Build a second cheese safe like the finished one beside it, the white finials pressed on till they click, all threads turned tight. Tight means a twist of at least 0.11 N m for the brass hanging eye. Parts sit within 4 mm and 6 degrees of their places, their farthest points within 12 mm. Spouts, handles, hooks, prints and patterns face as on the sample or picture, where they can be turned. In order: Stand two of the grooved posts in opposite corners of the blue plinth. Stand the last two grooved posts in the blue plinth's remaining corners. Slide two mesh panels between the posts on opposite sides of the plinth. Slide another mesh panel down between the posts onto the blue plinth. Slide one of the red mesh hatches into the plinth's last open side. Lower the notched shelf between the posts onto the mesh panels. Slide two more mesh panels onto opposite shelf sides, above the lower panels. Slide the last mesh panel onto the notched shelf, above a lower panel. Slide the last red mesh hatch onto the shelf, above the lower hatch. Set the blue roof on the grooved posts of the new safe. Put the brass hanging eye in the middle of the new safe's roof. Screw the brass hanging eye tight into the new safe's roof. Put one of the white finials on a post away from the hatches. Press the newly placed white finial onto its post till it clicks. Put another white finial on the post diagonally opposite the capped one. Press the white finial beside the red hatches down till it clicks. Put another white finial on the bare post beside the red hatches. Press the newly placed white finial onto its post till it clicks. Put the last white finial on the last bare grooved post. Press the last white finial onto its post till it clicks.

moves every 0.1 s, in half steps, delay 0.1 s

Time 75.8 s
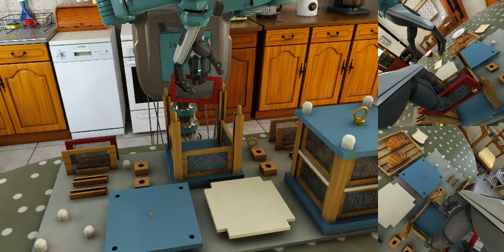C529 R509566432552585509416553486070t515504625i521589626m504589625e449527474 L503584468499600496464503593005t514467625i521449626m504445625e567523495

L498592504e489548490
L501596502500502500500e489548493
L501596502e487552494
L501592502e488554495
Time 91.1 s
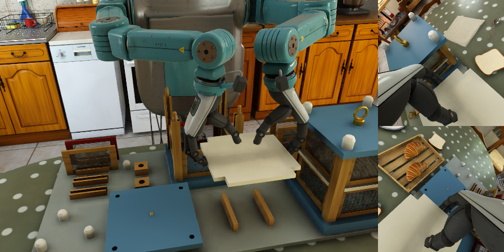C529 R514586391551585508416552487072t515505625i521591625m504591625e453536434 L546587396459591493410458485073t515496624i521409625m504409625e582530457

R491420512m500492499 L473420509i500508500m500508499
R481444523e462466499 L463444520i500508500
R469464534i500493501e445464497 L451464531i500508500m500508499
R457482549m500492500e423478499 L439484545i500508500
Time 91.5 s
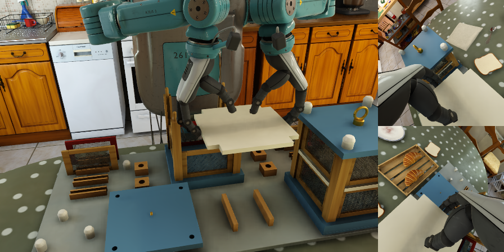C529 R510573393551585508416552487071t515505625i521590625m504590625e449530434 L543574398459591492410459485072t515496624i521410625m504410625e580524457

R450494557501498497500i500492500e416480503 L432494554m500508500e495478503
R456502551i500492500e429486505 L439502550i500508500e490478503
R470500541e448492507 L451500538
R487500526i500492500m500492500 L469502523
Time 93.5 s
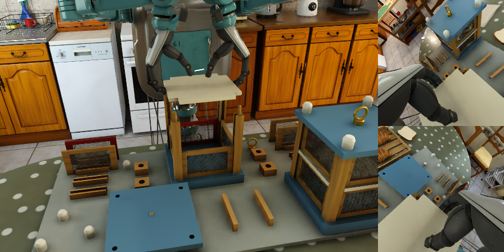C529 R490571444551586508416552486070t515505625i521589625m504589625e422525473 L522572450460591492410459485071t515496624i521411625m504411625e572519496

Li500509500 B500500500
Rm500491499
hold
hold
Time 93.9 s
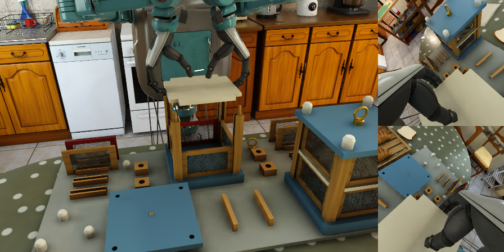C529 R490571444551586508415552486070t515505625i521589625m504589625e422525473 L522572449460591493410459485071t515496624i521411625m504411625e572519496

hold
hold
hold
R513512502502498496500 L490512499502500503500i500508500
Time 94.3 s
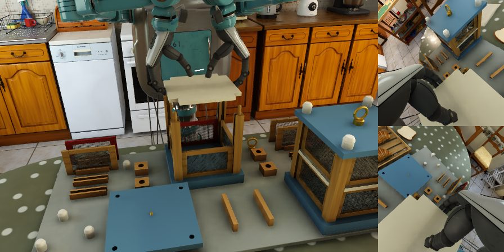C529 R490571443551586508415552486069t515505625i521589625m504589625e422525473 L522572449460591493410459484071t515496624i521411625m504411625e572519496

R513526499505498497500m501492500 L492526495503500505500m501508500
R513532499 L492534498503502505500
R513532502i500493501 L491534501
R509532504i500493500m500492499 L489532502
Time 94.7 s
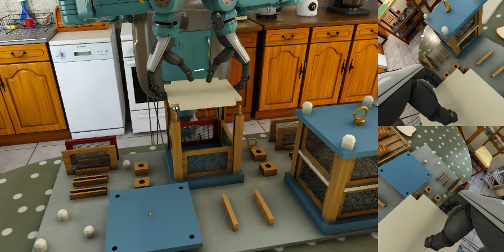C529 R490575443551586510415552487070t515505625i521589625m505589625e423527473 L523576449459591495410459484071t515496624i521410625m504410625e572522496

R509528504 L488528500i500509501
R509518504i500492500 L490516499
Lm500509499
hold
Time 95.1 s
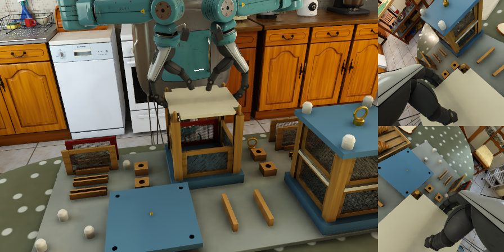C529 R490581443551586510415552487070t515505625i521589625m505589625e423530472 L523582449459591495410459484071t515496624i521410625m505410625e572525495

Li500510500
Rm499492500 Lm499509499
R511500503 L489502502
R511506503498500497500 L489508502497500502500i499509500
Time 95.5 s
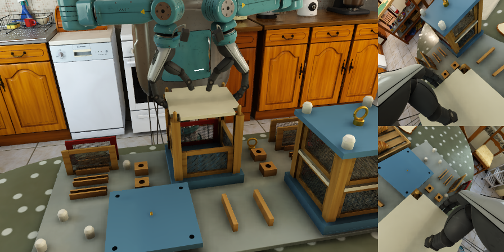C529 R490581443551586510415552487070t515505625i521589625m504589625e423530472 L523582449459591495410459484070t515496624i522411626m504411625e573525495

R511512503495498496500m500492500 L489514502495500503500
R511516503 L490516499495500503500m500508500
R511516503 L490516499
R509512504500500496500 L490510499
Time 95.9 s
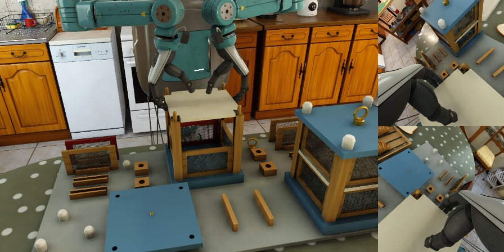C529 R490583443551586509415551486070t515505625i521590625m504590625e422531472 L523584449459591493410459484070t515496624i521411625m504411625e573526495

hold
hold
L489500502
R511498503m500492499
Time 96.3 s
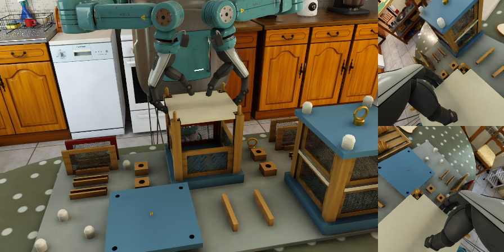C529 R490585443551586508416552486070t515505625i521590625m504590625e422532472 L523586449460591492410459484071t515496624i521411625m504411625e573527495

R511502503 L490504499m501508499
R511518503 L490520499
R511538503501500497500 L490540499500502504500i500508500
R511556503503500498500 L490556499m500507500
R511564503m500492500 L490566499502500503500e496532498
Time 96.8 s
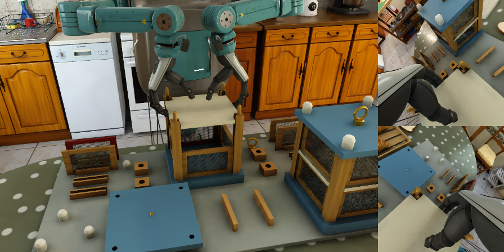C529 R490589443551586508415551486070t515505625i521589625m504590625e422534472 L523590449459591493410459485070t515496624i521411625m504411625e573529495

R511566503i499491501 L490568499503500505500e494532497
R511564503501498497500 L490564499
R512550505 L490550499
R510534506501500497500e509512499 L488534500
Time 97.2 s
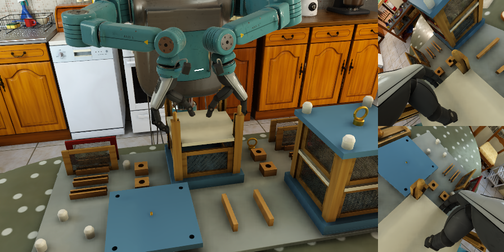C529 R490604443550586510415551487070t515505625i521590626m504589625e424543472 L523605448459591494411458484071t515496624i521411625m504410625e572537494

R509516504i500491500 L488518503
hold
R511502503
hold
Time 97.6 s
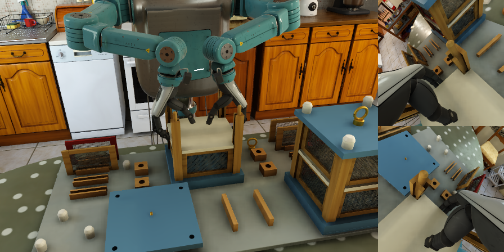C529 R490607443550586510415551487070t515505625i521589626m504589625e424543472 L523608448459591494411458484071t515496624i521411625m504411625e572538494

R508500502t500501500i501497500m501496500 L491502501t500497500i500505500m500504500
R503500501t500507500i501500500m500499500 L497502502t500492500i500502500m500501500
R493498500t500510500i500501500m501500500 L506500503t500488500i500501500
R483496498t500510500 L515498503t500489500m499500500
R475496496502498499500t500510500m500499500 L524496505t500489500m500499500
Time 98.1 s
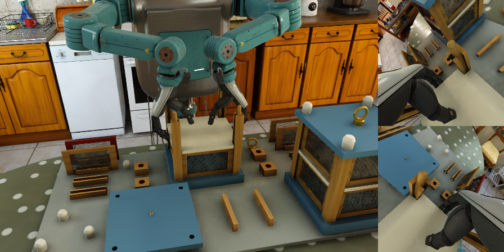C529 R490607443551586510415552487065t515510625i521590625m504589625e423543472 L523608449458590494411457484064t515490624i521412625m504411625e573538494

R467498496501492502500t500509500m499500500 L530496512500508500500t500490500m500499500
R459500497499484505500t500509500 L541500518500516496500t500495500i500501500m500501500
R438502497496468509500t500498500i500499500m500499500 L557502529499530491500t501492499i500510500m500506500
R422502497495454515500t500498499i500497500m500497500 L573500538499544487500t500501500i500503500m500502500e563482528
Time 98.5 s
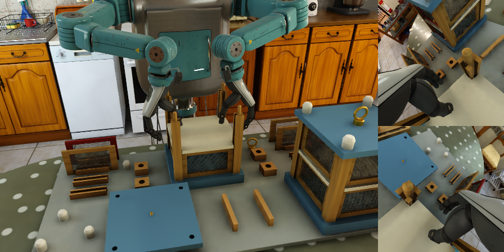C529 R481606443548587514416550479053t515522625i521590625m504589625e415542474 L531608452459591497409459492052t515478624i521413625m504411625e583537498

R417500498491446517500t500502500i500496500m500495500e446480515 L578500542500556484500t500498500i500506500m500506500e567474535
R422498497490440518500t500503500i500491500m500490500 L578500542497560483500t500499500i500508500m500510500
R425498498487438517500t500502500i500488500m500488500 L574498540494562482500t500498500i500512500m500512500
R427500499484438516500t500503500i500488500m500488500 L572498539493564483500i500512500m500512500
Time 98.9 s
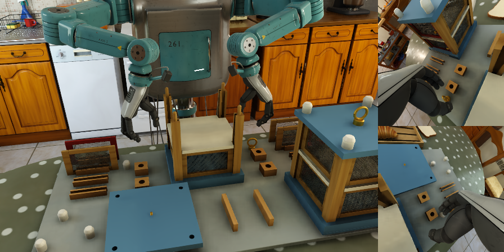C529 R465607442531592523424539448048t515521625i521586625m504584625e406539477 L546608460469595509409468525043t515476624i521420625m504418625e594533504

R427500499483438515500i500488500m500489500 L569498538491564484500t500492498i500505499m500502499
R428500500482438513500i500495500m500495500e429488544 L570500540489564485500t502473491i499515496m500507497e568486569
R427502501480438509500t500502500i500494500m500496500e421492556 L571500542487564487500t500501500i500502500m500504500e570490584
R425504502481438507500t500502499i500498499e415500569 L572502544487562489500t501495499i500506499m500505500e571500602
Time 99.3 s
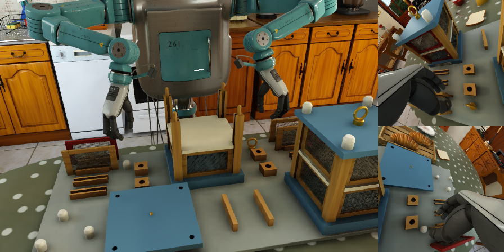C529 R449607442510597521453523415032t515524625i521572626m504571625e391537484 L562608469486598512428482567023t515467622i521432624m504427624e609530517

R419506504480438505500t500502499e412506584 L576504546485562490500t502488495i500512496m500509498e576524629
R416510503479440503500t500501500i500499500 L578508547484560493500t499509502i500496501m500501501e568540650
R422518502482450501500t500501500i500498500 L574518543487548494500e549542643
R436524501487462498500 L560524534491536496500m500496502e527532614
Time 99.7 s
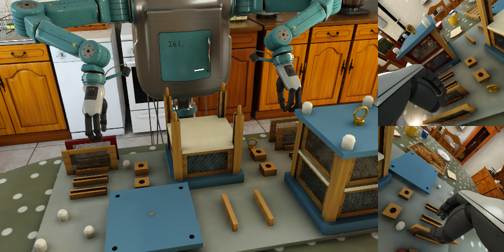C529 R432608442500600507496507400028t515526624i521569625m504569625e373537501 L578609478497600505465494593003t517457619i521443622m504436623e624534544

R460530498492476498500t500499500i500499500 L537528520495522499500
R481528499495488499500t500499500 L518526508497512499500
R496518500 L506518503
R500506500500498500500 L503508501
